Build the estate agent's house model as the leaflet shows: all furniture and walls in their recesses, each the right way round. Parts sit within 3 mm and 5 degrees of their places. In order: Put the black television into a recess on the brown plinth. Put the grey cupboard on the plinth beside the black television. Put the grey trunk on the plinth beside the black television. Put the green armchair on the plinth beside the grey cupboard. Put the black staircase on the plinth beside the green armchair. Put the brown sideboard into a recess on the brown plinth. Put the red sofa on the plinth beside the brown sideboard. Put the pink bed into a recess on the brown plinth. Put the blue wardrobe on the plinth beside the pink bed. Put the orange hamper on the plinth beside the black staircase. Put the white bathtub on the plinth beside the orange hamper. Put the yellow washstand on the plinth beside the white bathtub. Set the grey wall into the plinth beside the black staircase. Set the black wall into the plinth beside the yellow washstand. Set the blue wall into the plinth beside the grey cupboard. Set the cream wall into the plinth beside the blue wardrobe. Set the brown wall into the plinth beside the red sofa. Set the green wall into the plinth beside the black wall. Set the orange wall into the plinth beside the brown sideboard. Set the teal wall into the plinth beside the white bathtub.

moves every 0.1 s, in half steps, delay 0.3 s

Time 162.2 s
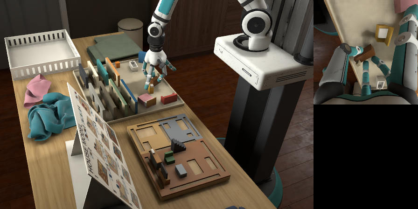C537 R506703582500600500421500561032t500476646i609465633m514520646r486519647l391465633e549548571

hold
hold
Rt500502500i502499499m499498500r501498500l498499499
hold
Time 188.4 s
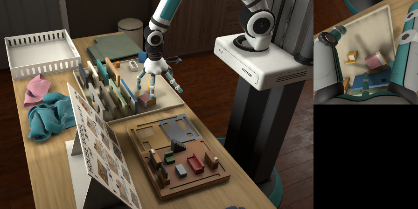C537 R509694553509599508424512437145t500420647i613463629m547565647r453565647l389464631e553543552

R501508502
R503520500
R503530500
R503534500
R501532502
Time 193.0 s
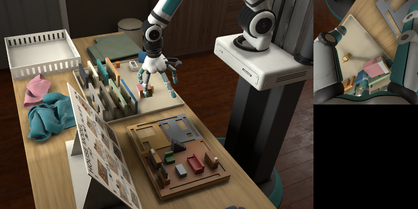C537 R508682530512599503402512485130t500420647i613464629m542556648r459555649l389464631e560540544

R493504391497578500500
R492512392498578501500
R491530395499576498500
R493544401497570500500
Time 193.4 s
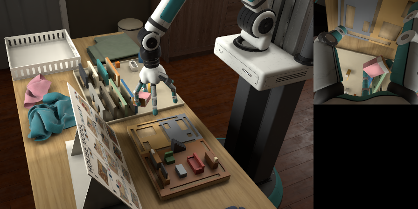C537 R506682505512599495411513543130t500420647i613464629m542556648r459555649l389464631e559543535

R495552420498558501500
R497550441498544501500
R497536467498526501500
R499518486498512501500
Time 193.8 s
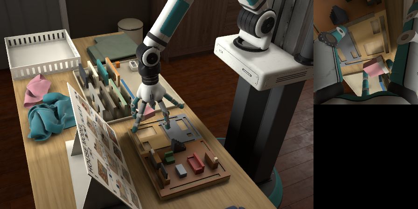C537 R505690483508599490446513583130t500420647i613464629m542556648r459555649l389464631e554551524

R500506497
hold
R500498503498500501500
hold
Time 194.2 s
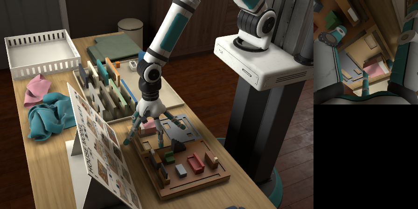C537 R504697476506599488461513591130t500420647i613464629m542556648r459555649l389464631e552554520

R501500502
R501504502503500500500
R501508502504498502500
R501508502505498503500
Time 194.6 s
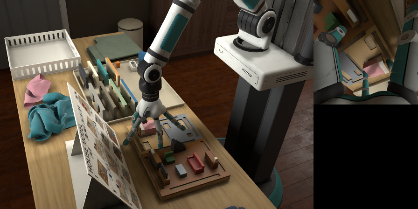C537 R504697475506599488461513591130t500420647i613464629m542556648r459555649l389464631e552554520

R502508503
R501504502503500500500
hold
hold
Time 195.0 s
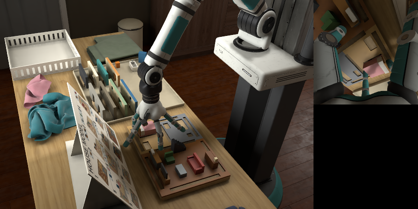C537 R504699475504599491460510591130t500420647i613464629m542556648r459555649l389464631e552556518

hold
hold
hold
R501496504
hold
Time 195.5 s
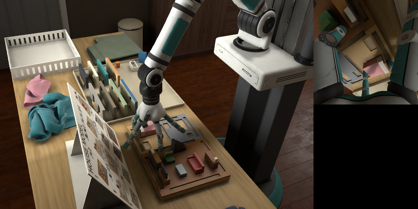C537 R504699475504600492460509591130t500420647i613463629m542556648r459555649l389464631e552556518

hold
hold
R500500503
hold
R501500502
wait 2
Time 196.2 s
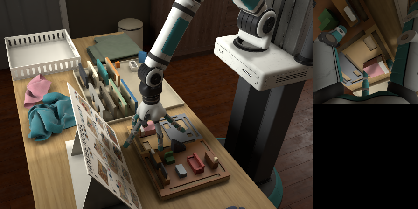C537 R504699476504600492460509591130t500420647i613463629m542556648r459555649l389464631e552556518

hold
R502498503
R502498503503498500500
hold
R501498502500500500500
R502500503
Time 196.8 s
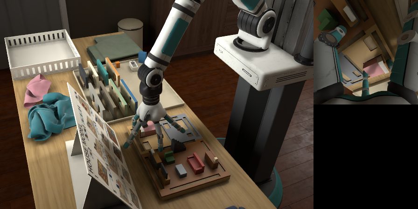C537 R504700476505600492460509591130t500420647i613463629m542556648r459555649l389464631e552556518

R502504503
R501506502
R501506502
R500504503
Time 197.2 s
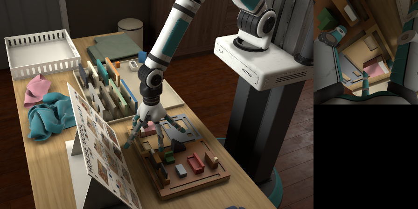C537 R505700476505600493460509591130t500420647i613463629m542556648r459555649l389464631e551556518

R500502503
hold
hold
R501502502m498500500r502500500
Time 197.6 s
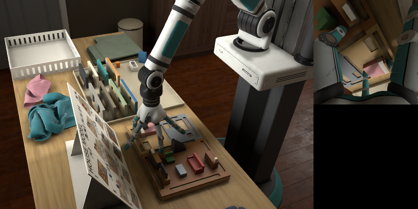C537 R504701476504600493460508591130t500420647i613463629m542556648r459555648l389464631e551557517

Ri500500499m499500500r501500500l499500500
Rm500501500r500501500
R501498502t500499500
R501496502t500498500i502499498m501501500r500501500l501500501
R502494503t500498500m501501500r499501500l502500502
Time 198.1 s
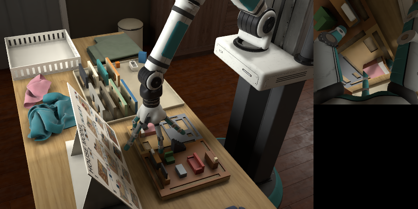C537 R504702476504600493460508591130t500420647i612464630m542556648r458555648l389464631e551558517

R501492504t500496499m502503500r498503500
R500492503m502504500r498504500l499500500
R501490502t500498500m502504500
R501488502t500502500m502504499r498504499l498500498
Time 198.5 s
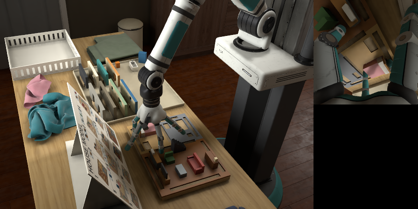C537 R505701476504600493460508591134t500418647i611464631m543557648r457556648l390464632e551557517

R501480502t500504501m502504499r498504499l498499498
R500472503r498504498
R500468503t500502500r498503499l497499497
R501470502
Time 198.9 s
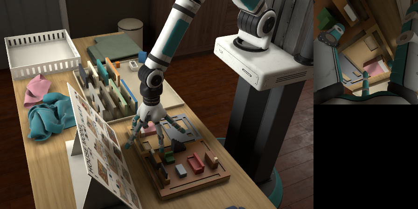C537 R505699476504600493460508591141t500416646i612464630m545562648r455561648l390465632e552556518

R501480502t500501500m501501500
Rr500501500l497499497
Rl497499497
hold
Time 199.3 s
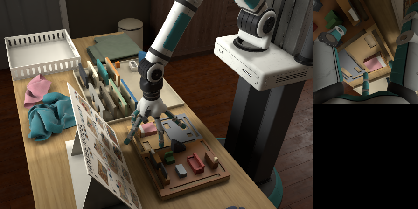C537 R505693476504600493460509591143t500419647i612464630m546564647r453564647l389464631e555552520

R500496503t500502500m499500500r500499500l498499498
R501488507t500506500m497497500r502496500
R501478514500502500500t500509500m495494500r505494500
R497472532500504500500t500510500m494492500r506492500
R496472554500506500500t500508500m494491500r507491500
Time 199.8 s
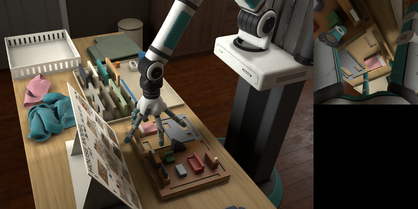C537 R504692476505600493460508591141t500422647i612464630m546564647r454563647l388463630e555552520

R495482581501510502500t500505500m494491500r506491500
R492494603501512502500t500504500m494491500r506491500
R490498617503514500500t500505500m494491500r507491500
R491498621503514500500t500507500m493491500r507491500
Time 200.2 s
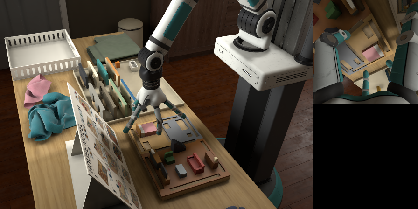C537 R503687487504600493465508593117t500433647i612464630m539554647r461553647l387463629e557547527

R491500624503514500500t500508500m493491500r507491500
R491500624503514500500t500508500m493491500r507491500
R489498623503514500500t500508500m493490500r507490500
R491498624503514500500t500508500m493490500r507490500
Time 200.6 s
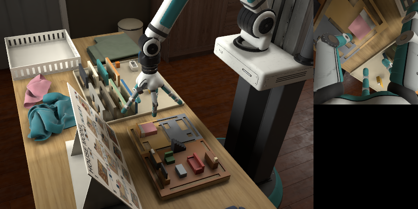C537 R501687513503600493475507596095t500440647i612464630m531543647r469543647l387463629e557543539

R491500624503514500500t500510500m493490500r507490500
R489500623504516502500t500511500m493490500r507490500
R489500623504516502500t500511500m493490500r507490500
R489498623503514500500t500511500m496495500r504495500
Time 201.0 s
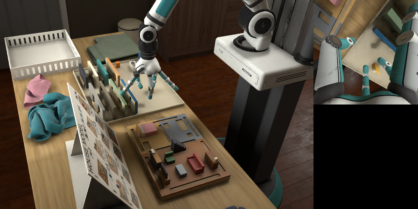C537 R498687540502600494485506599069t500450647i612464630m523532647r477532647l387463629e556542551

R489498623503514500500t500511499m496495499r504495499
R488500624504514499500t500511499m497496499
R488500624506514501500t500506500m499498499r501498499
R489500623504514502500t500502499i500500499m497496499r503496499l501501501
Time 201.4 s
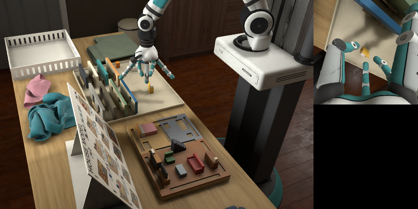C537 R496687567501600495497505600046t500465647i612464630m517524647r483523647l387463629e555542563

R489498623503514500500t500500501i501500499m499499500r500499500l500501500
R489498623503516500500t500503500
R489500623503516500500i503499497l498499498
R490500620504514499500t500502499m499499500r501499500l498499498
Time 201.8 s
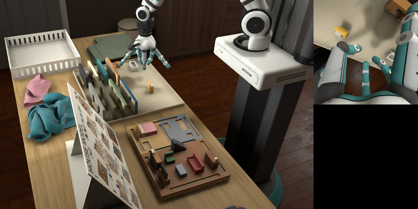C537 R493688594500600496507504600036t500470646i610464632m514520646r486520646l389464631e553546575

R492498616504512499500t500504498i501500499m498497498r503497498l500499499
R491498606503512500500t500499500i503499497m501500500r500501500l498499498
R492498587503512500500t500502499i502499498m499498499r501499499l499500499
R497500564503508500500t500504499i499500501m498497499r502497499l501500501
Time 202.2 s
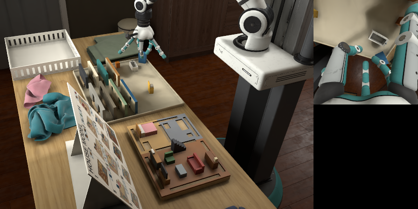C537 R490688621500600498518502598033t500474646i610465632m514519646r486519646l389464631e551551587

R498504537503504500500i495501504l506502505
R500506516i493502505
Rt500497502i504499496m503504502r497504502l496499496
Ri508498493
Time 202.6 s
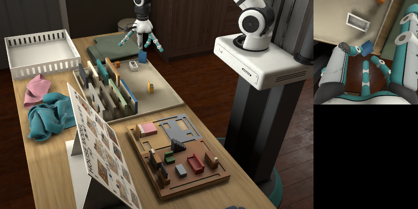C537 R489688636500600499524501597027t500478644i608465634m512517645r488517645l391464633e550556594

R502498499r497504502
hold
hold
hold
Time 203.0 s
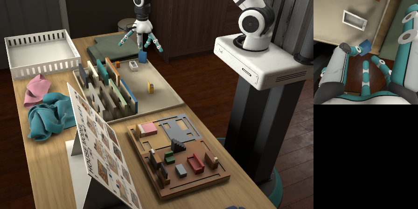C537 R489689636500600499524501597034t500475646i612464630m515520647r486520646l388464630e550557594

R503498498
R503498495
hold
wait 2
R503502498
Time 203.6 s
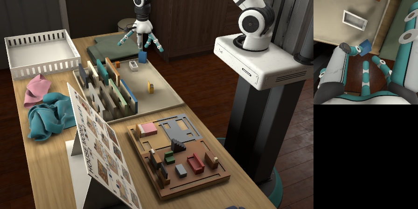C537 R489689636500600499524501597035t500475646i613464629m515520647r485520647l387463629e550556594

R505508496
R506518498
R506528498501500502500
R505532496
R503530498
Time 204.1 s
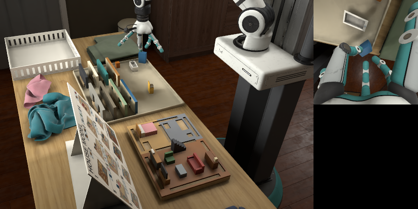C537 R489691636500600499524501597035t500475646i613464629m515520647r485520647l387463629e549557595

R502520499
R502512499
hold
hold
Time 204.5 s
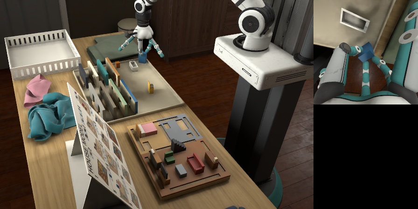C537 R490698635500600500524500597035t500475646i613464629m515520647r485520647l387463629e547560596

hold
Rt500503500m498497500r502497500
Rt500505500m497496500r503496500
Rm497496500r503496500
Rt500505500m496495500r503496500
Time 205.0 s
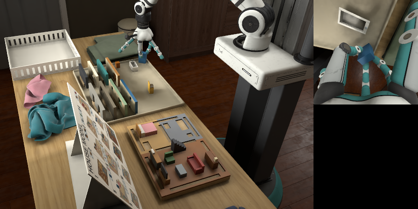C537 R490699635500600500524500597034t500475646i613464629m515520647r486520647l387463629e547561596

Rt500504500m496495500r503496500
Rt500501500m496495500r503495500
Rt500502499m498497498r501498499
Rt500506496i497501503m497495496r502496496l503501503
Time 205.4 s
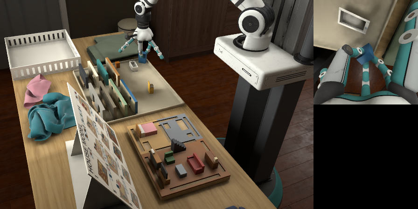C537 R490699635500600500524500597023t500480647i613464629m511516648r489516647l387463629e547561596

Rt500511494i494502505m497493495r504494495l506502505
Rt500511494r504493496l506502505
R503492500t500510495i494502505r503493497l506502505
R503484500i494502505l506502505
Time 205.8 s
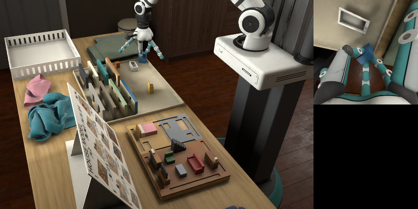C537 R490699635500600500524500597020t500481646i611464631m510515646r490515646l389464631e547561596

R503464498i494502505l506502505
R502438496500498500500i494502504l506502504
R502426483500494500500i494502504m498492496l506502504
R506430465500486500500i495501503r502493496l507502504
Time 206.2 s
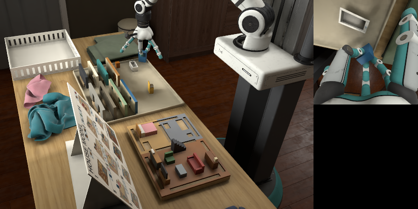C537 R490695635500600500524500597020t500481646i603467637m510514646r490515646l397467637e548559595

R506450439500476500500i494502503l507502504
R505476412499468498500i495501503l507502504
R506492391499460498500i495501502r501493497l506502503
R509496379500454500500i496501502
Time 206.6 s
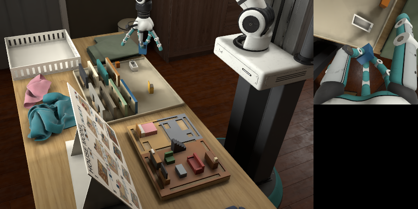C537 R490681628499600500514500599020t500481646i597469642m510514646r490514646l404469642e554549588

R510498373500452500500
R508498371500452500500i497501501
R507498373498452501500
R508498374497450500500
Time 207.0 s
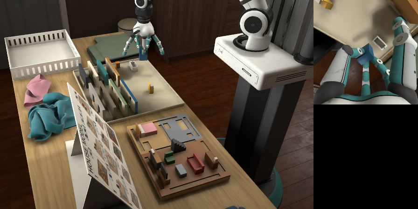C537 R492680602500600501480499598020t500481646i591470644m510514646r490514646l410471645e557543576

R510498373499450498500
R508498371498452501500
R507498373498452501500m499492496r501493497
R508500374499452498500
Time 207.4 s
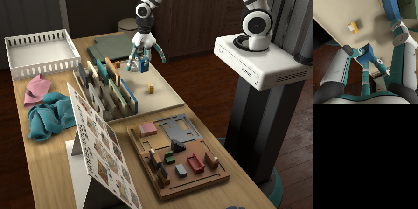C537 R493680574500600501446499584020t500481646i589471645m510514646r490514646l410471645e559540564

R507498373497452500500
R507498373497452500500
R508498374497450500500
R508498374497450500500m499492497r500492497
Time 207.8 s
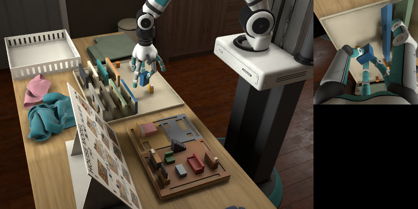C537 R495680545500600501419499559020t500481646i589471645m510514646r490514646l410471645e560539552

R505498374498452501500
R504498372498452501500
R505498374499452498500
R507498375499452498500
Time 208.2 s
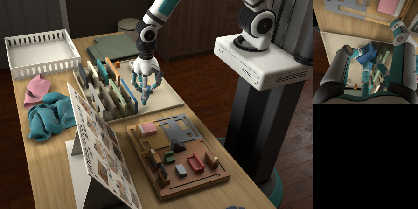C537 R497680517499600501403499525020t500481646i589471645m510514646r490514646l410471645e560541541

R507498375497452500500
R507498380497454500500m500491496
R505506397497460500500
R503518419498468501500
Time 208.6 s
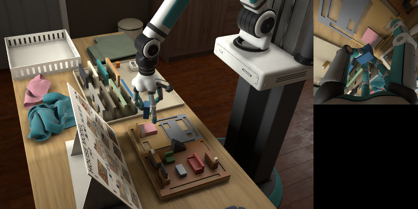C537 R498680489500600501401500488020t500481646i589471645m510514646r490514646l410471645e559545528

R502530448498478501500
R502540473497488500500
R503536490
R502524499
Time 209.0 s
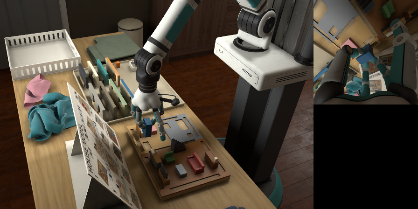C537 R499684470499600501407500464020t500481646i589471645m510514646r490514646l410471645e557552518

R500510500t500511495m500492497r499493498
R500502503500500500500
hold
hold
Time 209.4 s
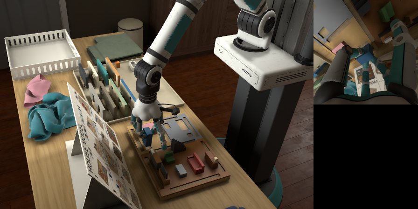C537 R499691469500600500408500462020t500481646i589471645m510514646r490514646l410471645e555555515

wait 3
R501498504
R501498507
hold
hold
Rt500511494m501492497
